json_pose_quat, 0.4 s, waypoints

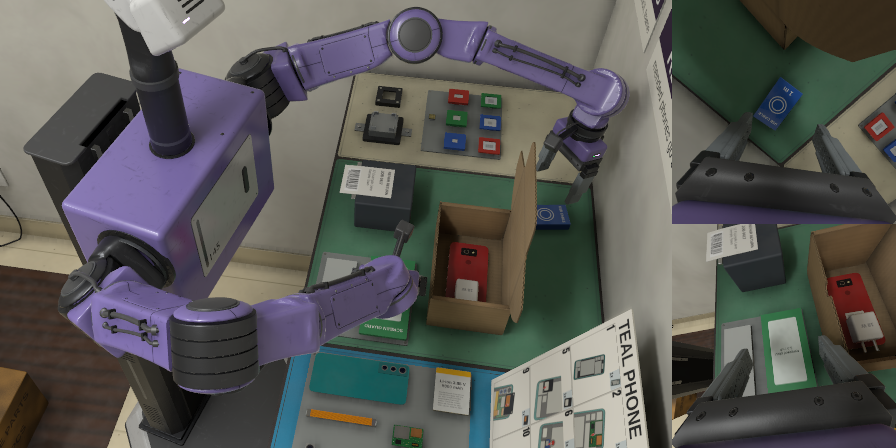R 394 64 82, -13 60 -79, 98 22 0, 92. L 622 394 95, -11 -11 -99, -73 68 0, 84. Base. Camera 574 -633 1107, -24 59 -77, 93 37 0
{"right": {"position": [0.394, 0.064, 0.082], "rotation": [0.253, -0.591, -0.738, -0.205], "gripper": 0.092}, "left": {"position": [0.622, 0.394, 0.095], "rotation": [0.071, 0.399, -0.914, 0.028], "gripper": 0.084}, "base": [0.000, 0.000, 0.000]}

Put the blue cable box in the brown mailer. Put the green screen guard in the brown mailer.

{"right": {"position": [0.393, 0.064, 0.082]}, "left": {"position": [0.631, 0.382, 0.073], "rotation": [0.063, 0.359, -0.931, 0.026]}, "base": [0.000, 0.000, -0.001]}
